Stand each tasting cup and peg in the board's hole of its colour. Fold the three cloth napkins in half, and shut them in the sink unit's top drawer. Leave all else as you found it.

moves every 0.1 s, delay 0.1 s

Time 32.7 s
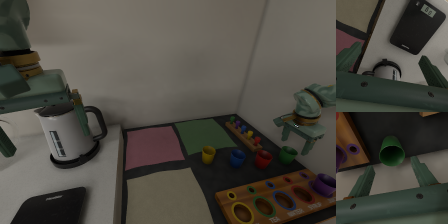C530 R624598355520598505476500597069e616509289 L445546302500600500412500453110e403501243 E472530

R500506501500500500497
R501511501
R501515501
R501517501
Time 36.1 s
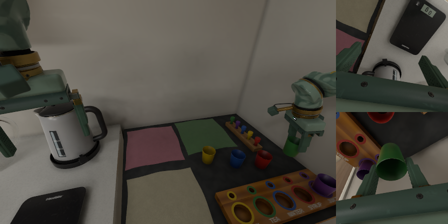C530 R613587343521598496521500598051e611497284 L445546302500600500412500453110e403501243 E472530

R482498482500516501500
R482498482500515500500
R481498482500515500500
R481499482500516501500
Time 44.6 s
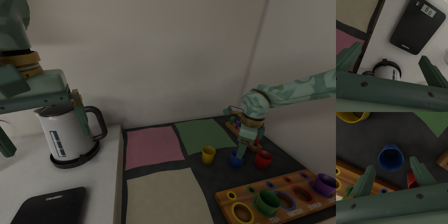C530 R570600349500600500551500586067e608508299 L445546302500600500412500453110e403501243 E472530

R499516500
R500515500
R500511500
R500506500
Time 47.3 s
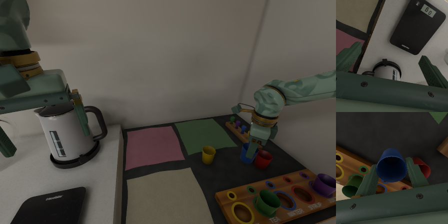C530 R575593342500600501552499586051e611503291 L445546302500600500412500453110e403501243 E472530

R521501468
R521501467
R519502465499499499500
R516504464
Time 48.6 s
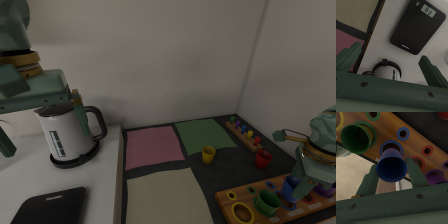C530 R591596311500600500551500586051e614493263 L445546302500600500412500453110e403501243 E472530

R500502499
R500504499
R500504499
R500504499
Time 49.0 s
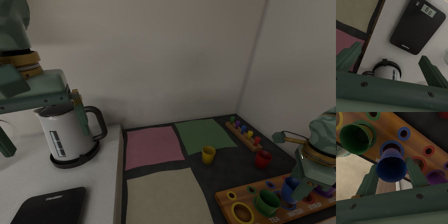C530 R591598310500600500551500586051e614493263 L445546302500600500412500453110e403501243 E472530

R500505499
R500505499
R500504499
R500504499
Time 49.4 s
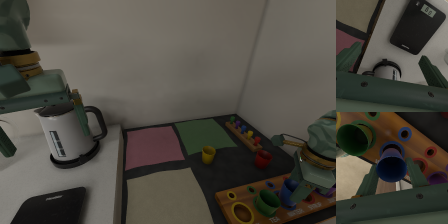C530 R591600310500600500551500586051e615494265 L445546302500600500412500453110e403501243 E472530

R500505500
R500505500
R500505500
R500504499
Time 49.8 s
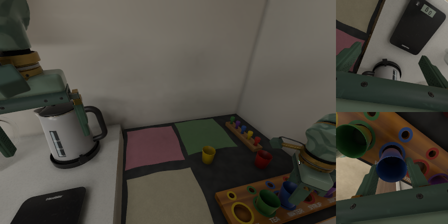C530 R591602310500600500551500586051e615495267 L445546302500600500412500453110e403501243 E472530

R500504499
R500505499500500501500
R500499499
R501497499500500500500
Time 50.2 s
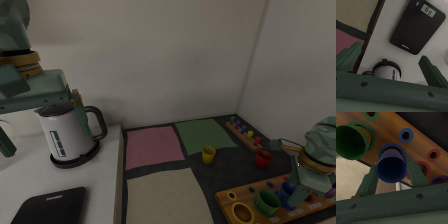C530 R592604310500600500551500586051e616496268 L445546302500600500412500453110e403501243 E472530

hold
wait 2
R500499500
hold
R499498501
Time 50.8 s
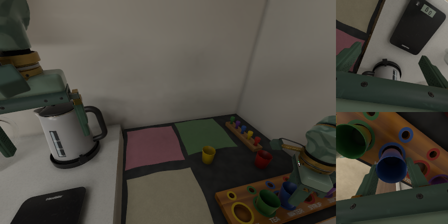C530 R592603310500600500551500586051e616495267 L445546302500600500412500453110e403501243 E472530

R498498502
R499499502
R499500501
hold
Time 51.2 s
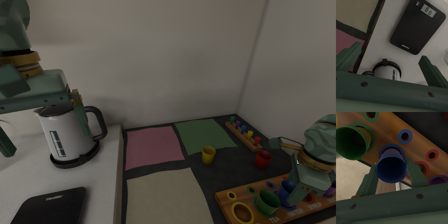C530 R591603311500600500551500586051e616495267 L445546302500600500412500453110e403501243 E472530

R500501500
R500502500
R500502499
R500502499
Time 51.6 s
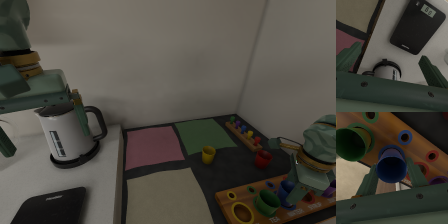C530 R591603311500600500551500586051e616496268 L445546302500600500412500453110e403501243 E472530

R500502500
R500502500
hold
R500501499
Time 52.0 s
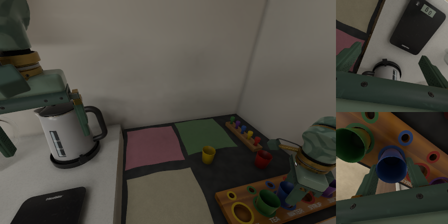C530 R591604311500600500551500586051e616497269 L445546302500600500412500453110e403501243 E472530

R500502499
R500502500
R500502500
R500502500
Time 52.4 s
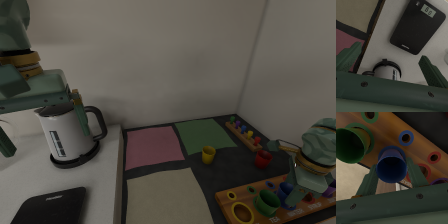C530 R591605311500600500551500586051e616497270 L445546302500600500412500453110e403501243 E472530

R500502499
hold
R500501499
R500502500
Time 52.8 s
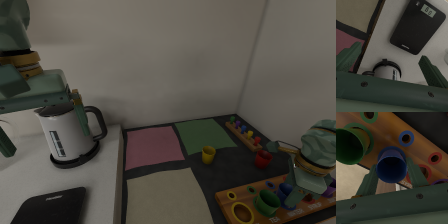C530 R591606311500600500551500586051e616497270 L445546302500600500412500453110e403501243 E472530

R500499500
R500499500
hold
hold
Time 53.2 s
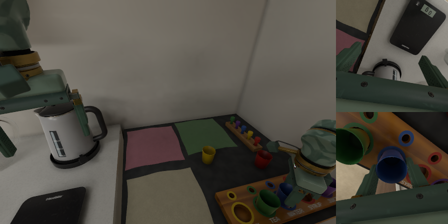C530 R591606311500600500551500586051e616497270 L445546302500600500412500453110e403501243 E472530

hold
hold
R500499500500500500513
hold
hold
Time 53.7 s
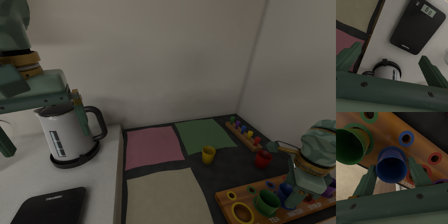C530 R591606311500600500551500586064e616497270 L445546302500600500412500453110e403501243 E472530

hold
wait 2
R500493499
R500486500500500500503
R500477501
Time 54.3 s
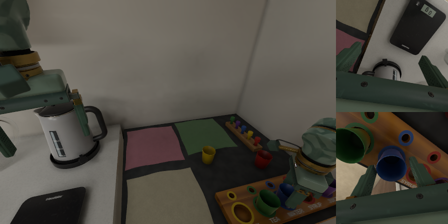C530 R591604311500600500551500586064e616497269 L445546302500600500412500453110e403501243 E472530

R501471504
R503475514
R504485525
R505494531
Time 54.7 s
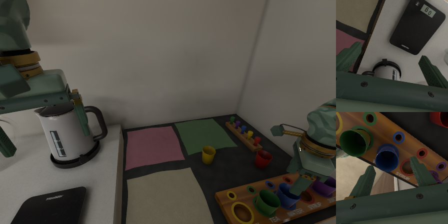C530 R592593316500600500551500586067e614493264 L445546302500600500412500453110e403501244 E472530

R505499533500500500503
R505501533500501500500
R505501533
R505501533
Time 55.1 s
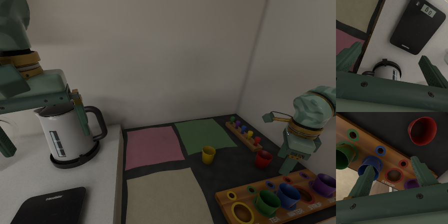C530 R594593332500600499552501586070e615499276 L445546302500600500412500453110e403501243 E472530

R505502532
R503506529
R501510526
R499510518
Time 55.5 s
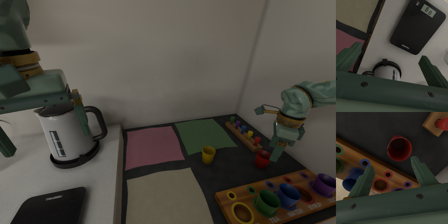C530 R595595344499600499552501586070e616504284 L445546302500600500412500453110e403501243 E472530

R498508510
R499504504
hold
R500499500
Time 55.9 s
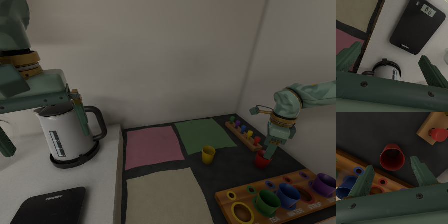C530 R594598348500600500552500586070e616508289 L445546302500600500412500453110e403501243 E472530

hold
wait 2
R501503499
R501507500500500499497
R501511500
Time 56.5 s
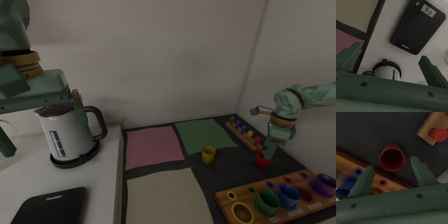C530 R595599349500600500552500586070e616508289 L445546302500600500412500453110e403501243 E472530

R501515500
R500516499
R500514499
R500510499
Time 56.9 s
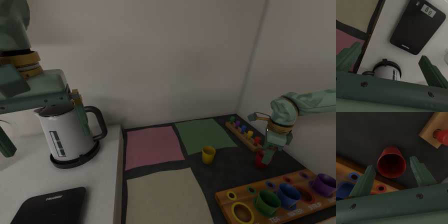C530 R595605349500600500552500586067e616512291 L445546302500600500412500453110e403501243 E472530

R500507500
hold
hold
R500499499500500500496
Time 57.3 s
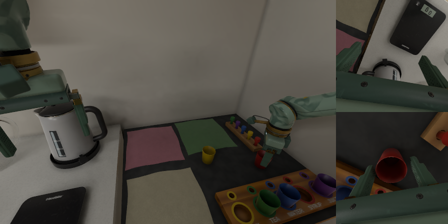C530 R595608349501600500552500586067e617514292 L445546302500600500412500453110e403501243 E472530

hold
R500500499500500500496
hold
R500499500500500500496
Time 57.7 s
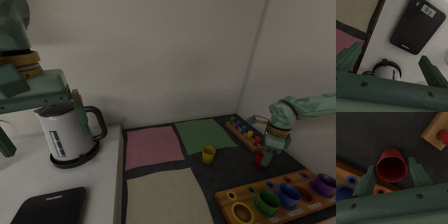C530 R595608349501600500552500586059e617514292 L445546302500600500412500453110e403501243 E472530

R500499500
R500500500500500500496
hold
R500500499500500500496
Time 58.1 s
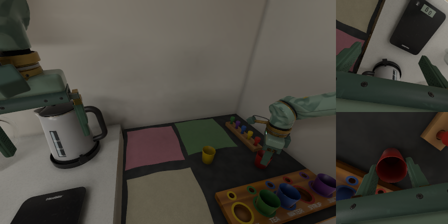C530 R595608349501600500552500586051e617514293 L445546302500600500412500453110e403501243 E472530

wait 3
R500493500
R500485499
R501475499
R503469496
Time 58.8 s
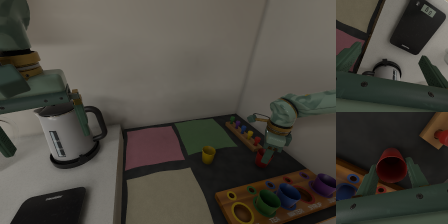C530 R595604348501600500552500586051e616510290 L445546302500600500412500453110e403501243 E472530

R507473488
R512481479
R515490473500499501500
R517497470
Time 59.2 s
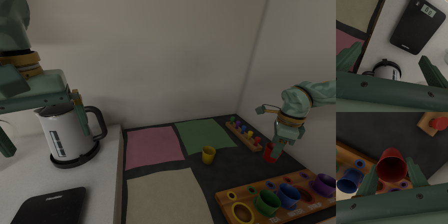C530 R598594344501600500552499586051e616503283 L445546302500600500412500453110e403501243 E472530

R516501469
R514501468
R513502468
R511503468
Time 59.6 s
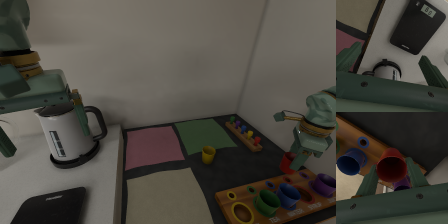C530 R605594330500600501551500586051e617498271 L445546302500600500412500453110e403501243 E472530

R509506470
R507509474
R504511484
R501510493
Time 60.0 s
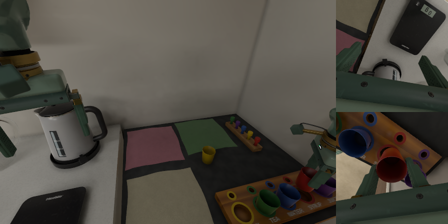C530 R609597316500600501551500586051e617496262 L445546302500600500412500453110e403501243 E472530

R500506498
hold
hold
hold
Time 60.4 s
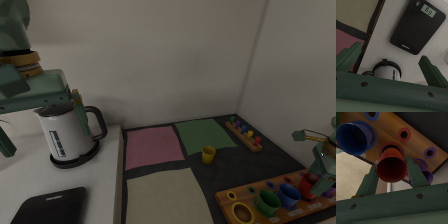C530 R610600315500600500551500586051e617496263 L445546302500600500412500453110e403501243 E472530

R500500500
R500501500
R499502500
R499503500
hold
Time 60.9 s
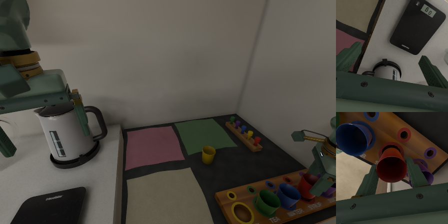C530 R609600316500600500552500586051e617497263 L445546302500600500412500453110e403501243 E472530

R500502500
R500502500
R500502500
R500502500
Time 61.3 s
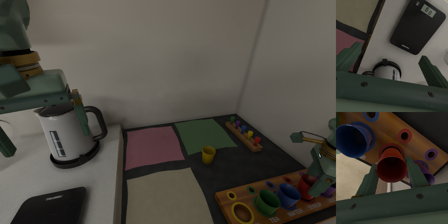C530 R609601316500600500552500586051e618497264 L445546302500600500412500453110e403501243 E472530

R500502499
R500502499
R500502500
R500502500
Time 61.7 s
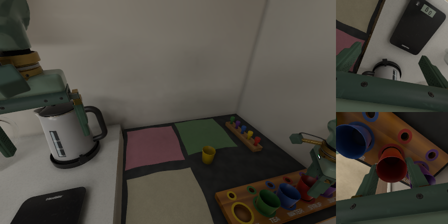C530 R609603316500600500551500586051e618498265 L445546302500600500412500453110e403501243 E472530

R500502499
R500502499
R500502500
R500502500
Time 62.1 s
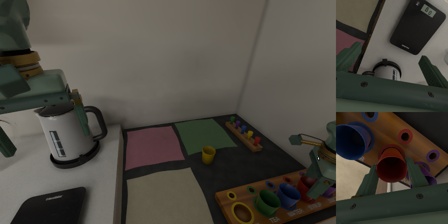C530 R609604316500600500552500586051e618498265 L445546302500600500412500453110e403501243 E472530

hold
R500501499
R500502499
R500502500
